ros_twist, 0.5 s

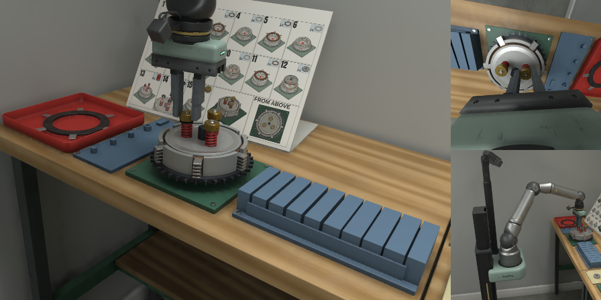R 579 203 109, 0 0 -100, -22 97 0, 23. Camera 23 -224 372, 77 48 -43, 55 -83 7

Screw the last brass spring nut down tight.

twist: {linear: {x: -0.001, y: 0.001, z: 0.000}, angular: {x: 0.00, y: 0.00, z: 0.08}}
gripper: {position: 0.038}
